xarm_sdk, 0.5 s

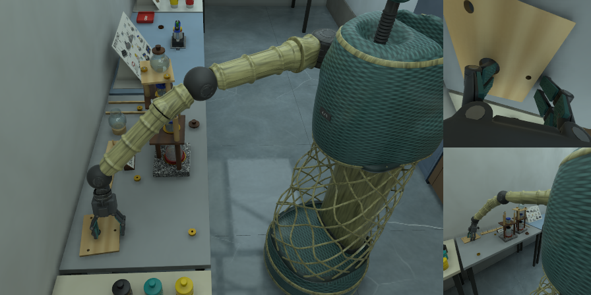R 1011 -107 762, 9 34 -93, -96 26 0, 84. Base. Camera 993 786 1972, -32 -65 -69, -91 42 2
arm.set_servo_cartesian([1011.4, -106.8, 762.2, 179.9, 20.9, -105.4])
arm.set_gripper_position(637)
base.move(0.0, 0.0, 0.0)

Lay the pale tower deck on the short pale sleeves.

arm.set_servo_cartesian([1011.6, -107.0, 762.8, 180.0, 20.9, -105.4])
arm.set_gripper_position(413)
